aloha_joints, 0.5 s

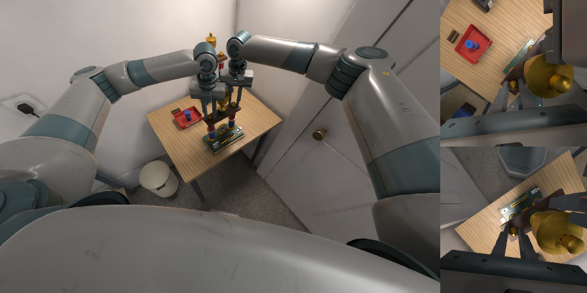R joints 87 6 -95 73 89 -84 -117, 666 41 216, 0 0 -100, -7 100 0, 26. L joints 74 33 -76 108 78 -99 77, 570 136 217, 0 0 -100, 7 -100 0, 26. Torso joints 819. Base. Camera 124 13 728, 50 9 -86, 17 -99 0
[1.284, 0.572, -1.331, 1.887, 1.361, -1.720, 1.344, 0.20, 1.525, 0.112, -1.655, 1.276, 1.552, -1.472, -2.045, 0.20, 0.819, 0.000, 0.000, 0.000]

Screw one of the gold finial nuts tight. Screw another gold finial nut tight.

[1.316, 0.577, -1.380, 1.882, 1.379, -1.681, 0.554, 0.00, 1.508, 0.114, -1.630, 1.273, 1.531, -1.488, -1.257, 0.00, 0.821, 0.000, 0.000, 0.000]
